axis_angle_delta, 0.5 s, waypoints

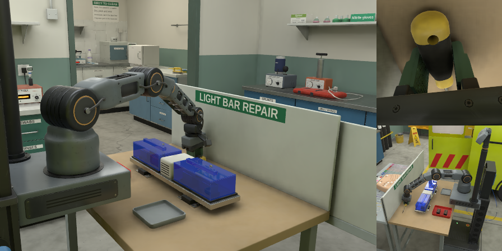R 646 231 18, 12 2 -99, -98 -14 -12, 32. Base. Camera -241 -951 513, 57 79 -23, 81 -58 2

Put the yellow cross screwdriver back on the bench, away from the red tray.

position: 0.0 0.0 -0.1; rotation: 0.94 0.32 0.12 0.1; gripper: 4.8
base: 0.0 0.0 0.0
